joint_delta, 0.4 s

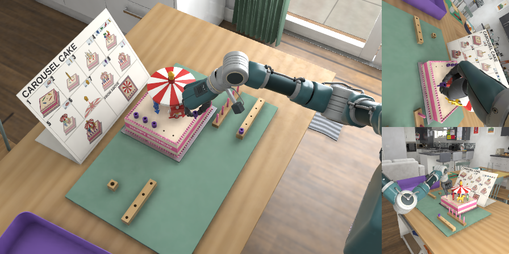R joints 30 34 -24 96 46 -73 -25, 595 -185 149, 13 -16 -98, 70 71 -2, 2, tips 15 36 124, 16 60 126, 6 45 63, -10 42 56, -22 42 51. Torso joints 786. Base. Camera 225 450 1143, 29 -48 -82, -86 -52 0

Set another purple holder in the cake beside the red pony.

R621406436318555524339498t502512496i502488496m500499501r500500501l500500500 B500500500
